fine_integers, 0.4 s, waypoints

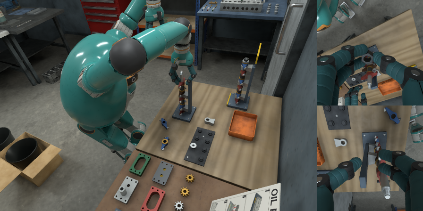R 416 -127 256, 1 0 -100, -94 33 -1, 24, tips 0 -21 145, 12 20 146, -12 20 147. L 295 57 370, -2 0 -100, 76 65 -1, 7, tips 0 12 145, 12 -12 146, -12 -14 147. Base. Camera 431 -844 780, -14 72 -68, 99 9 -10
41612,-12671,25576,-18102,25600,-99,2438,0,-2132,14534,1152,2042,14640,-1151,1989,14674,29480,5708,37028,-13096,-28359,85,710,0,1162,14471,1151,-1165,14568,-1152,-1351,14710,0,0,0

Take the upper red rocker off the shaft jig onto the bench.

39790,-10434,24776,-19360,24716,5,2457,0,-2160,14542,1151,2063,14648,-1152,2022,14684,29444,5726,37037,-13144,-28350,71,0,0,502,14189,1152,-680,14381,-1152,-776,14515,-14,1,-4
